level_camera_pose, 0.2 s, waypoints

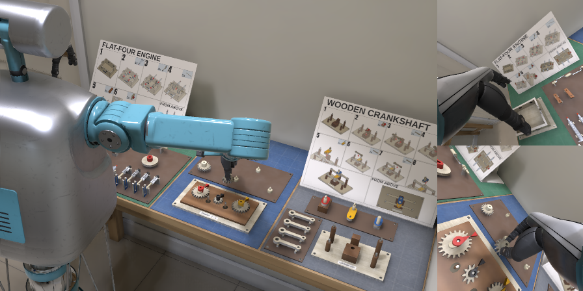R 61 994 1254, 1 100 0, 17 0 98, 5, tips 15 32 124, 16 59 126, 7 44 65. L -468 751 1460, 0 100 0, -27 0 -96, 96, tips 15 12 123, 21 -106 124, 4 -106 125. Base. Camera 1067, 2 58 82, 100 -3 0
R515748563501600500517500598005t500500500i500500500m500500500 L383688615500600500473500404096t500500500i500500500m500500500 B500500500

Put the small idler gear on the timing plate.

R507748555500600499525500597000t501508498i501491497
